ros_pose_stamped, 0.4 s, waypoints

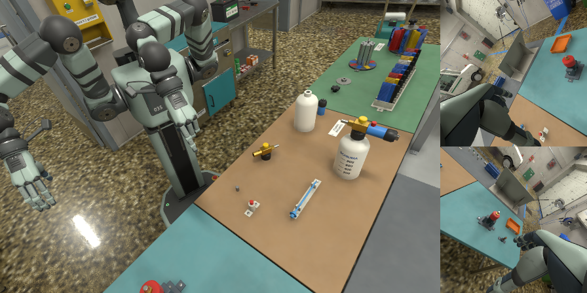R 383 -414 327, 0 0 -100, 100 0 0, 81, tips 13 -10 103, 18 89 104, 3 90 105, -11 90 102. L 502 -56 380, 0 0 -100, -100 0 0, 61, tips 13 11 103, 13 -89 104, 5 -37 63, -9 -34 56. Base. Camera 957 -162 760, -67 28 -68, 51 85 -15
right_pose: {position: {x: 0.3828, y: -0.4140, z: 0.3270}, orientation: {x: -0.707, y: -0.707, z: 0.000, w: 0.002}}
right_gripper: {position: 0.0806}
right_thumb: {thumb_x: 0.0125, thumb_y: -0.0103, thumb_z: 0.1033}
right_index: {index_x: 0.0178, index_y: 0.0890, index_z: 0.1043}
right_middle: {middle_x: 0.0033, middle_y: 0.0896, middle_z: 0.1053}
right_ring: {ring_x: -0.0106, ring_y: 0.0899, ring_z: 0.1022}
left_pose: {position: {x: 0.5015, y: -0.0562, z: 0.3801}, orientation: {x: -0.707, y: 0.707, z: 0.002, w: 0.000}}
left_gripper: {position: 0.0607}
left_thumb: {thumb_x: 0.0127, thumb_y: 0.0106, thumb_z: 0.1032}
left_index: {index_x: 0.0129, index_y: -0.0888, index_z: 0.1039}
left_middle: {middle_x: 0.0048, middle_y: -0.0366, middle_z: 0.0626}
left_ring: {ring_x: -0.0087, ring_y: -0.0341, ring_z: 0.0559}
base: {forward: 0.0000, left: 0.0000, turn_left: 0.000}

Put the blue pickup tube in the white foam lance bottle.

right_pose: {position: {x: 0.3821, y: -0.4112, z: 0.3270}, orientation: {x: -0.707, y: -0.707, z: 0.000, w: 0.001}}
left_pose: {position: {x: 0.5255, y: -0.0356, z: 0.3501}, orientation: {x: -0.707, y: 0.707, z: 0.001, w: 0.000}}
left_gripper: {position: 0.0525}
left_thumb: {thumb_x: 0.0127, thumb_y: 0.0046, thumb_z: 0.1042}
left_index: {index_x: 0.0129, index_y: -0.0838, index_z: 0.1049}
left_middle: {middle_x: 0.0048, middle_y: -0.0363, middle_z: 0.0630}
left_ring: {ring_x: -0.0087, ring_y: -0.0341, ring_z: 0.0558}
base: {forward: 0.0000, left: -0.0004, turn_left: 0.000}
